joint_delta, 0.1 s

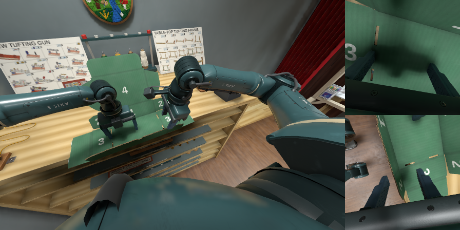R joints 75 49 -67 131 -102 91 -13, 383 -131 104, 25 19 -95, 97 -2 25, 53. L joints 93 20 -103 90 -88 78 -107, 471 47 15, 1 0 -100, 5 -100 0, 101. Torso joints 348. Base. Camera 102 -32 428, 65 -28 -71, -39 -92 0

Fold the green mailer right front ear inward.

R462596530519581421433460 L489498494496496491496499 B500500500
